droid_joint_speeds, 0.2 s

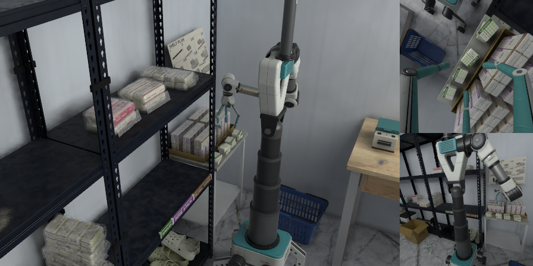R joints -4 34 -9 117 34 -104 23, 386 -361 861, -1 0 -100, 100 0 -1, 87, tips 0 -50 200, 43 25 199, -43 25 199. Torso joints 532. Base. Camera -516 1806 2117, 39 -78 -49, -89 -45 0

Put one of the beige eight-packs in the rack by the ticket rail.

[0.65, -0.26, -0.43, -0.67, -0.12, 0.08, 0.02, 0.50, 0.000, 0.000, 0.000, 0.000, 0.000, 0.000, 0.000, 0.000, 0.000, 0.000, 0.000, 0.000, 0.00]
